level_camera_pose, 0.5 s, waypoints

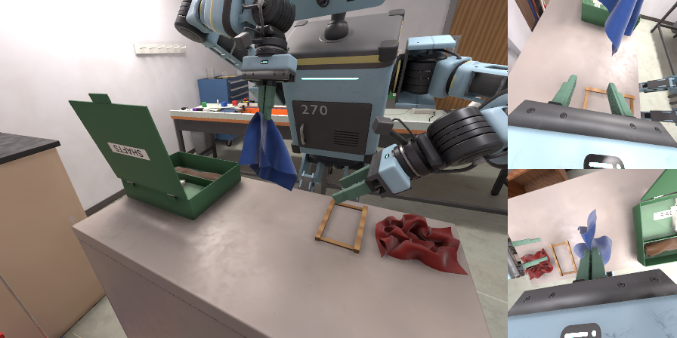R 19 121 529, -12 97 -22, -87 0 49, 2. L 176 262 420, -67 64 38, 49 -1 87, 57. Base. Camera 420, -2 44 90, 100 5 0
R505530382488597478413500549002 L544565355433564538549499587057 B500500500

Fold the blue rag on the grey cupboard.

R505530382488597478413500549000 L533557357433564538549500587045
